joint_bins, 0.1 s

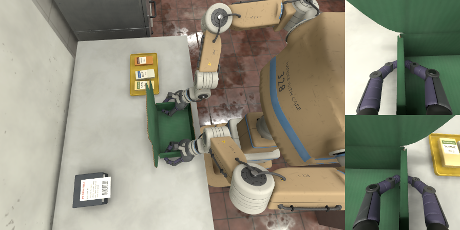R joints 94 3 -127 91 -54 -41 -91, 518 -117 25, 68 -2 -73, -1 -100 2, 6, tips 0 -12 145, 0 10 145. L joints 92 2 -126 91 -56 -45 -89, 519 113 25, 72 3 -70, 3 -100 -1, 6, tips 0 12 144, 0 -11 146. Torso joints 552. Base. Camera 510 262 867, -3 -38 -93, -100 7 1

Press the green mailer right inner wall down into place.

127 127 126 128 130 124 128 0 128 128 128 128 128 128 131 129 130 126 128 138 124 0 128 128 128 128 128 128 128 128 128 128
